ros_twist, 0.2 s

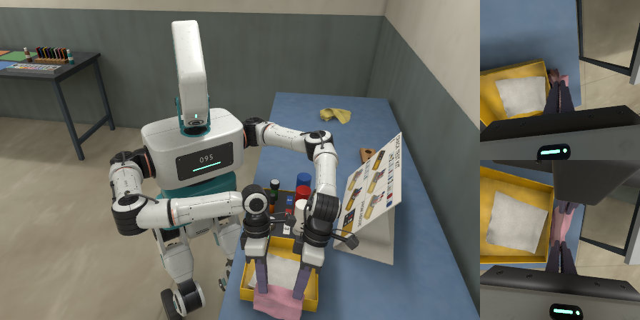R 552 -22 109, 30 -6 -95, 73 -62 27, 5. L 611 49 110, 11 -29 -95, 73 -62 28, 5. Base. Camera 991 -317 888, -73 38 -57, 47 88 -1

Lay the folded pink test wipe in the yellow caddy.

right_twist: {linear: {x: -0.044, y: 0.036, z: -0.026}, angular: {x: 0.07, y: 0.08, z: -0.01}}
right_gripper: {position: 0.000}
left_twist: {linear: {x: -0.049, y: 0.036, z: -0.028}, angular: {x: 0.08, y: 0.09, z: 0.00}}
left_gripper: {position: 0.000}
cmd_vel: {linear: {x: 0.000, y: 0.000}, angular: {z: 0.00}}
